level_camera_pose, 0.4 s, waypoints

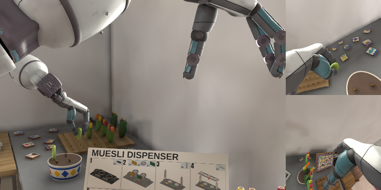R 153 67 550, 10 99 -3, 95 -10 -28, 119, tips 21 -14 152, 30 130 154, 6 130 155. L -287 465 1384, 1 100 1, -81 1 -59, 8, tips 22 -43 153, 34 -72 155, 9 -72 154. Camera 629, 0 21 98, 100 -1 0
R538517387510599497595490472119t500500500i500500500m500500500 L428616596501600501419501441008t500500500i500500500m500500500

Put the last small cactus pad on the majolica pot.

R538517388510599497595490472119 L415618564501600500426501433000t501492498i499505498m500503499
